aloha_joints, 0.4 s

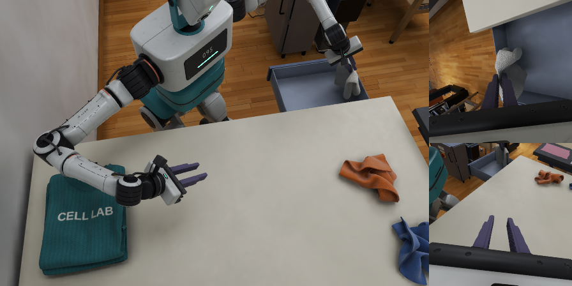R joints 131 92 -119 108 -43 78 -64, 384 -294 993, 14 75 -64, 98 -18 0, 32. L joints 101 78 -109 108 -126 79 -1, 492 528 855, 35 46 -82, -50 -65 -58, 9. Torso joints 278. Base. Camera 672 -508 1871, -32 32 -89, 73 68 -2
[1.758, 1.358, -1.898, 1.884, -2.201, 1.372, -0.022, 0.07, 2.282, 1.609, -2.077, 1.881, -0.758, 1.362, -1.109, 0.25, 0.278, 0.000, 0.000, 0.000]

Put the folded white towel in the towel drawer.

[1.702, 1.345, -1.944, 1.888, -2.276, 1.309, 0.061, 0.04, 2.281, 1.610, -2.078, 1.882, -0.758, 1.361, -1.110, 0.25, 0.279, 0.000, 0.000, 0.000]
